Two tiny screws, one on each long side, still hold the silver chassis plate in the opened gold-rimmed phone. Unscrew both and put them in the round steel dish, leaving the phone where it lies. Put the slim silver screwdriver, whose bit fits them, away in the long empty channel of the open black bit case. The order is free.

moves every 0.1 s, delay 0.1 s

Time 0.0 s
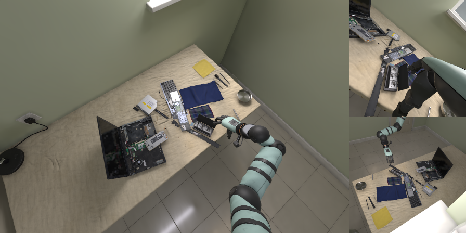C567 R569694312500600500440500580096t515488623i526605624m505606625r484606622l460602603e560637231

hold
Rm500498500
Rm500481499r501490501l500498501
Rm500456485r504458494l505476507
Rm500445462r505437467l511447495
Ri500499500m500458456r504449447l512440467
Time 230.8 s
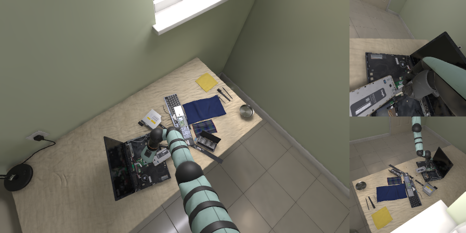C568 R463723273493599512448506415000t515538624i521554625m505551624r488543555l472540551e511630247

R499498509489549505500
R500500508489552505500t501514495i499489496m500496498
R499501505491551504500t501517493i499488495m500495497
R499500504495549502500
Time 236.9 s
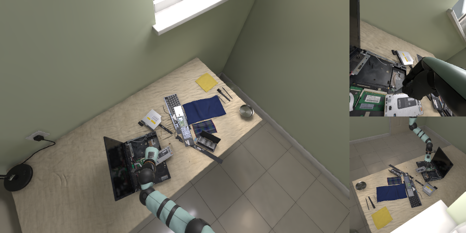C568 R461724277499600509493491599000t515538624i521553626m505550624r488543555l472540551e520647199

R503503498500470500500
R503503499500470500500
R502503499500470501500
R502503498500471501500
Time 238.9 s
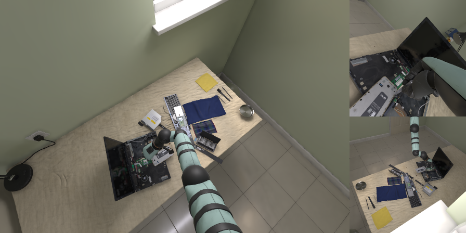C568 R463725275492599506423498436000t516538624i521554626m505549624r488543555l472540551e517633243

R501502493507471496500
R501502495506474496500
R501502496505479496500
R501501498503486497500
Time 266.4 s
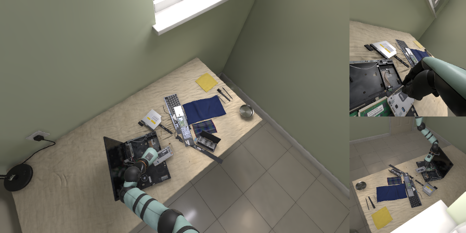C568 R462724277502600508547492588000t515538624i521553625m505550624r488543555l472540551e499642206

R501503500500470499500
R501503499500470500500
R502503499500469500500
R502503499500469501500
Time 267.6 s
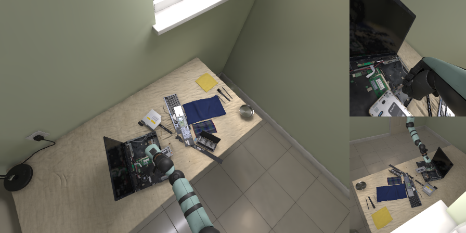C568 R462724277494600507428491568000t515539624i521553625m505550624r488543555l472540551e528648194

R502503500499470500500
R502503500499470500500
R502503499500470500500
R502503498501470500500
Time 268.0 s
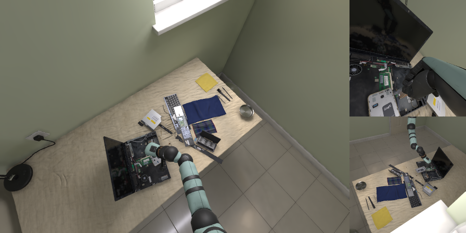C568 R462724277491600503405491530000t515539624i521553625m505550624r488543555l472540551e525646209

R502503497501470500500
R502503497502470499500
R502502497503470499500
R501502495504470498500
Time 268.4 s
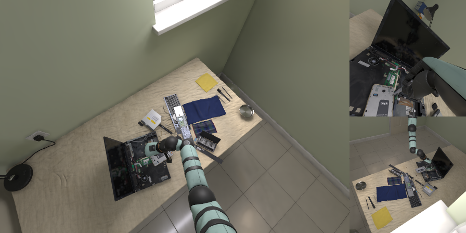C568 R462725277490600503403491480000t515539624i521553625m505550624r488543555l472540551e522641228

R501503495505470497500
R501503494505470497500
R501503494506470497500t501516494m500496498
R501503494506471497500
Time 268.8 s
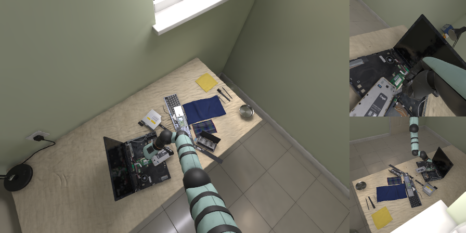C568 R463725275492599506421497438000t515539624i521553625m505550624r488543555l472540551e517634242

R501503495505476497500
R502503496504482497500
R502502497502490498500
R501502499
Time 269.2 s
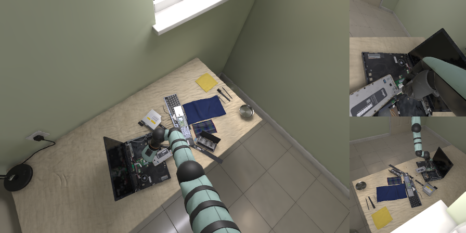C568 R463725273492599512448506415000t515539624i521553625m505550624r488543555l472540551e512630247

hold
hold
hold
R500500500
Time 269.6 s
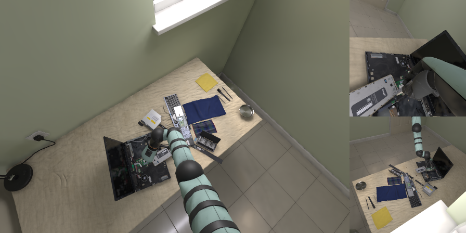C568 R463725273492599512451507413000t515539624i521553625m505550624r488543555l472540551e512629248

R500499500
R500498500
R500497500500502500500t500510496i499490496m500498499
R500496502497512501500t500510497
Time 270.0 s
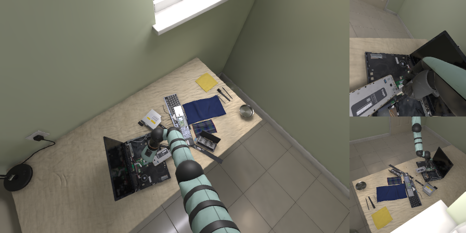C568 R463724273492599512451507413000t515539624i521553625m505551624r488543555l472540551e511629248

R500497504494524503500
R500498507491538504500
R500500507489547504500t501512496m500497499
R500500506491549503500t501514495i499489496m500496498
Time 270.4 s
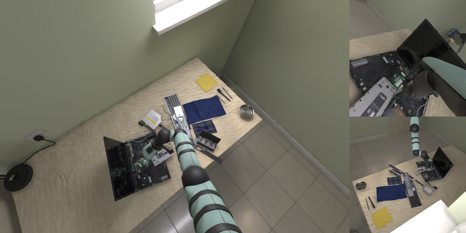C568 R463723275492600505418496443000t514538624i521553625m505551624r488543555l472540551e517633243

R499500505494547502500t502516494i499488495m500495498
R499501502496546502500
R499500502498546501500
R499500499499543500500m500495497
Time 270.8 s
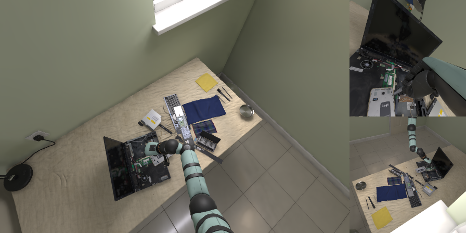C568 R462723277491600501400491503000t515538624i521553625m505551624r488543555l472540551e524644219

R499499499500538500500
R499499500501535500500
R499500500502533500500
R500500499502532499500
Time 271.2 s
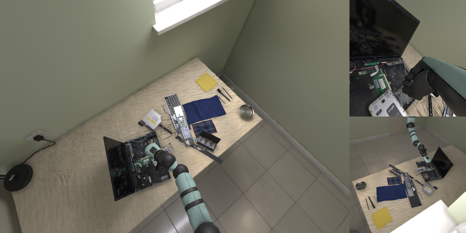C568 R462723277492600504423492563000t515538624i521553625m505551624r488543555l472540551e528648196

R500500499501531499500
R499500499501531499500
R499500500501532499500
R499500500501532499500
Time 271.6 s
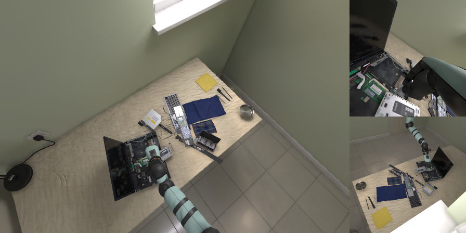C568 R462723277496600507461492592000t515538624i521553625m505551624r488543555l472540551e530648192

R499500500501532499500
R498500499500534499500
R498500499500539500500
R499500499500543500500
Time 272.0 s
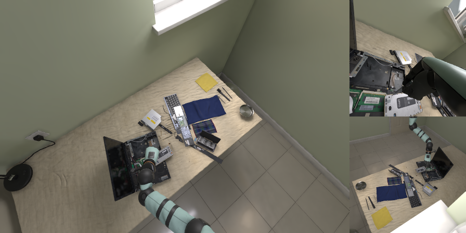C568 R462723277499600509511491599000t515538624i521553625m505551624r488543555l472540551e519647199

R500500499499545502500
R502500500499545504500
R504500500498540504500
R504499499498533504500
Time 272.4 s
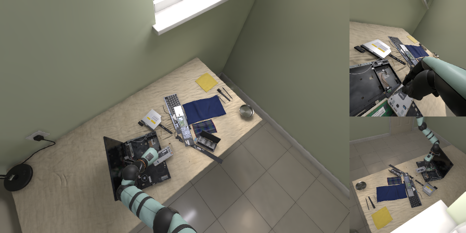C568 R463724277499600508570495571000t515538624i521553625m505551624r488543555l472540551e493640209

R504500499498520503500
R502500499499508501500
R501501499t501512496i499490496m500497499
Rt501511497i499491497
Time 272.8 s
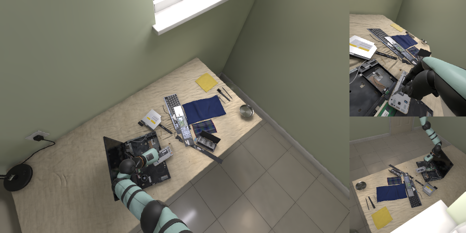C568 R464724277497600508586499551000t515538624i521553625m505551624r488543555l472540551e483634215

hold
Rt501511496
hold
hold
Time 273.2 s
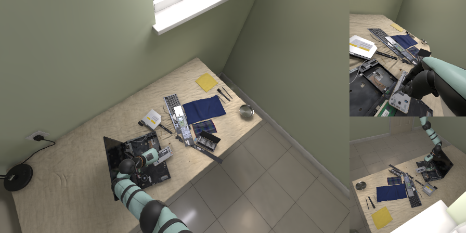C568 R464724277497600507586499552000t515538624i521554626m505551625r488543555l472540551e483633215

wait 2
R499500500
R499501500
hold
R500501500
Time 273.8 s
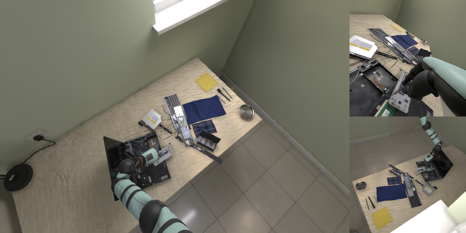C568 R463724277497600507586499552000t515538624i521553626m505551625r488543555l472540551e483633216

R500501500
hold
hold
hold
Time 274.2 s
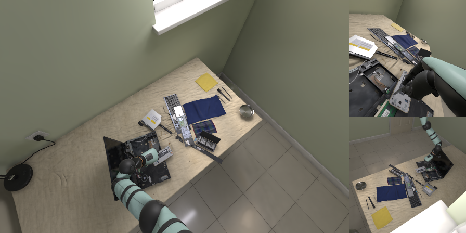C568 R463724277497600507586499552000t515538624i521553626m505551625r488543555l472540551e482633216

hold
hold
R500499500
hold
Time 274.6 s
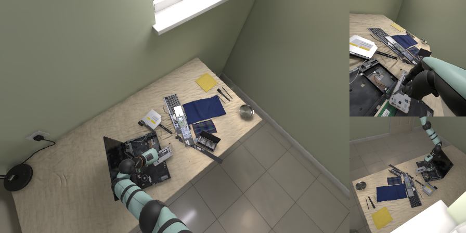C568 R463724277497600507586499552000t515538624i521553626m505551625r488543555l472540551e483633216

R500499500
R501499500
hold
hold
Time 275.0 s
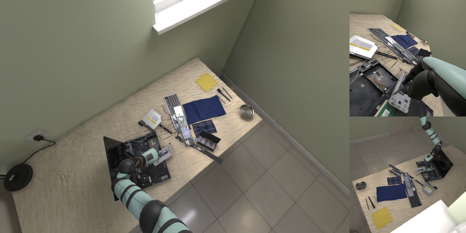C568 R463724277497600507586499552000t515538624i521553626m505551625r488543555l472540551e483633215

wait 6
R500501500
R500502500
hold
hold
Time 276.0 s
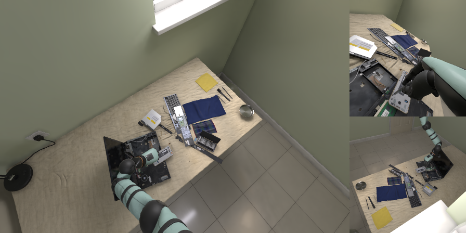C568 R464724277497600507586499552000t515538624i521553626m505551625r488543555l472540551e483633215

R500501500t502511497m500497498
hold
Rt502512496i499490496
R500501500t501514495i499489495m500496498
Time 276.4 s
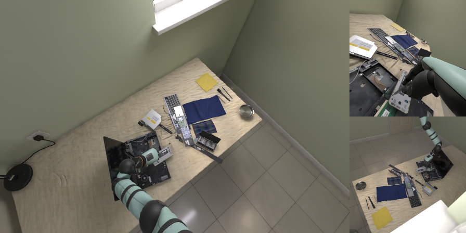C568 R464724277497600507586499552000t515538624i521553626m505551624r488543555l472540551e483633216

Rt501516494i499488495m500495497
hold
Rt502516494i499488495m500494497
hold
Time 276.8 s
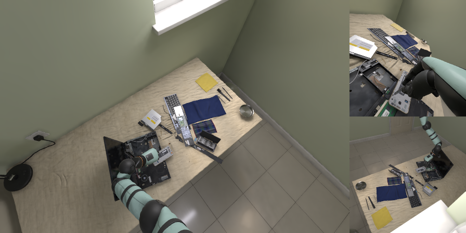C568 R464724277497600507586499552000t515539624i521553626m505551624r488543555l472540551e483633216

hold
R501502500
hold
R500503500499499500500
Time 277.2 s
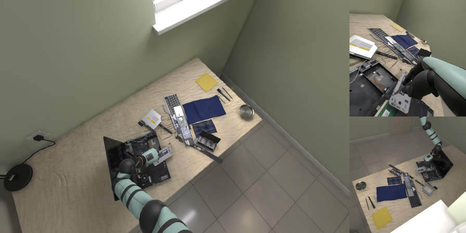C568 R464724277497600507586499552000t515539624i521553626m505551624r488543555l472540551e483633216

R499503500500494498500
R498502499501488497500
R498502498500482496500
R498502499500478496500
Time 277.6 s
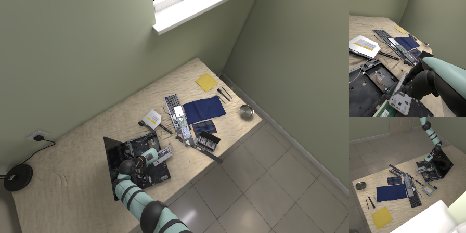C568 R463724277499600507581497559000t515539624i521553626m505550624r488543555l472540551e484634214

R498502499501480497500
R500503499501485498500
R500502500500491499500
hold
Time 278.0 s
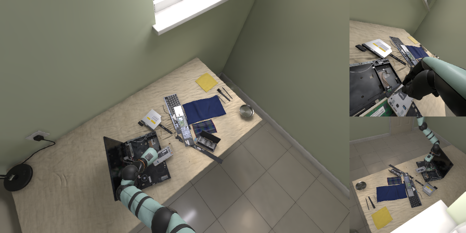C568 R462724277501600508561493579000t515539624i521553626m505550624r488543555l472540551e492639209

hold
hold
hold
R501502499500493499500
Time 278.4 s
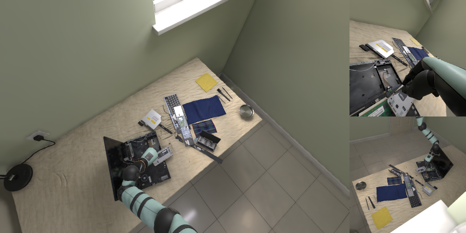C568 R462724277501600508558493581000t515539624i521553626m505550624r488543555l472540551e494640209

R500502499500486498500
R500503499500480498500
R499502500500474498500
R502502499500472499500
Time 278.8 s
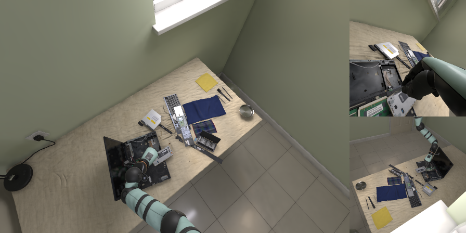C568 R461724277502600508542491590000t515538624i521553626m505550624r488543555l472540551e501643206

R502502499500471500500
R502503499500471500500t501516494m500496498
R502503499500472500500
R502502498500472500500
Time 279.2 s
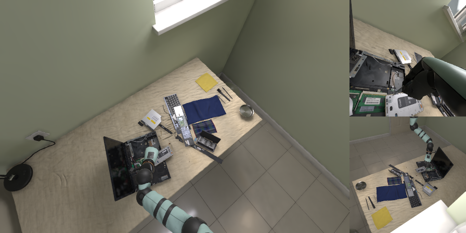C568 R461724277500600509501491600000t515539624i521553626m505550624r488543555l472540551e519647199

R502502498500471501500
R502503499500471501500
R502503499500471501500
R502502499500471501500
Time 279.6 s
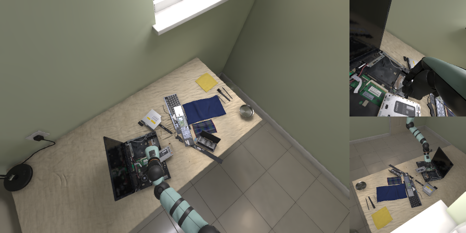C568 R461724277497600508464491593000t515539624i521553626m505550624r488543555l472540551e529648193

R503503499499472500500
R502503499499472500500
R502502499499471501500
R502502499499471501500
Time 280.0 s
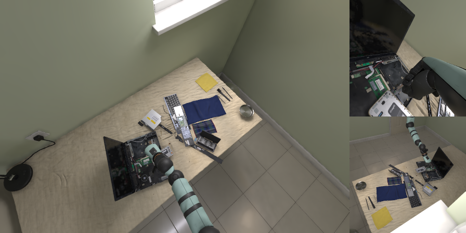C568 R462724278494600506425491566000t515539624i521553626m505550624r488543555l472540551e528648194

R502503500499471500500
R502503500499472500500
R502502499500472500500
R502502498500471500500
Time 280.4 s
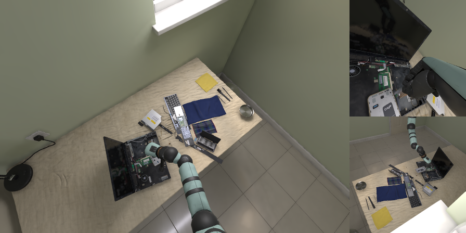C568 R462724278491600503405491529000t515539624i521553626m505551624r488543555l472540551e525647207

R502503498501471500500
R502503498502471500500
R501502496502471499500
R501502496503472499500
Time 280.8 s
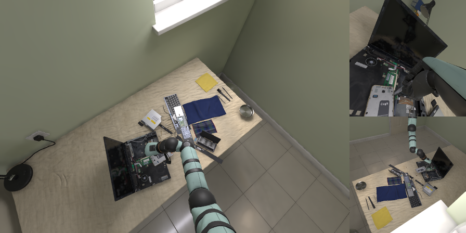C568 R462724277490600502402491485000t515539624i521553626m505550624r488543555l472540551e523642226

R501502495504472498500
R501501495505472498500t500513495i499489495m500497499
R500502495505472498500t501515494i499487494m500496498
R501502494506472497500t501516494
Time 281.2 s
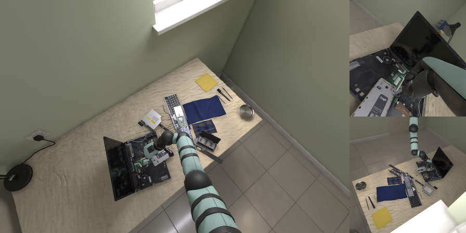C568 R463725275491599505416495446000t515539624i521554626m505551624r488543555l472540551e519635240

R501502494506473496500
R501502494505477497500i499487495
R501501497504483497500
R501501497502491498500
